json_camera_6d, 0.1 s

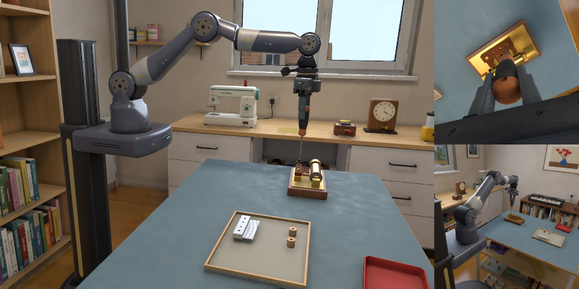R 286 -100 1104, -1 96 26, 51 -22 83, 31. Base. Camera 422, 2 -97 -26
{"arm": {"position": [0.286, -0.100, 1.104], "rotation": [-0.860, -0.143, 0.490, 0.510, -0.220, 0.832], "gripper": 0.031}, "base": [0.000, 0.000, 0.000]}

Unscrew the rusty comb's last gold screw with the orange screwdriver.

{"arm": {"position": [0.287, -0.099, 1.106], "rotation": [-0.998, -0.022, 0.051, 0.055, -0.255, 0.965], "gripper": 0.021}, "base": [0.000, 0.000, 0.000]}
